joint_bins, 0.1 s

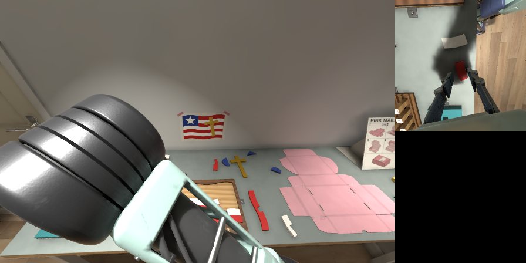R joints -77 34 -14 112 13 36 129, 223 412 850, 1 0 -100, -96 -27 -1, 42. Torso joints 341. Base. Camera 7 135 1491, 80 0 -60, 0 -100 0

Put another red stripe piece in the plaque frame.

128 130 129 129 129 125 128 78 128 128 128 128
